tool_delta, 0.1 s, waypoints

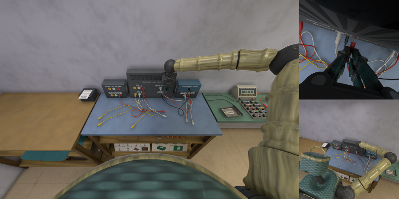R 133 541 624, -1 99 11, 100 1 1, 11. Base. Head 0 46. Camera 682, 0 72 70, 100 0 0

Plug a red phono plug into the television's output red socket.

R506500500499500501489 B500500500 E498499
